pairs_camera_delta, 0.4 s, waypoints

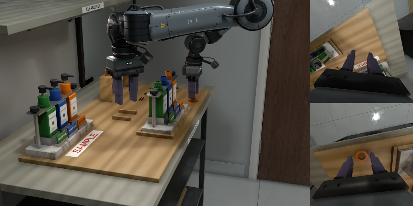R 160 -40 1673, 1 94 34, -29 32 -90, 51. L -82 -14 1154, 1 94 34, -82 20 -53, 37. Base. Camera 580, 0 -94 -34

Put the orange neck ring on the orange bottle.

R: position x=+0 y=+5 z=+2 rotation rx=+0.1 ry=+0.1 rz=+0.0 | L: position x=+0 y=+0 z=+0 | base forward=+0 left=+0 turn_left=+0.0
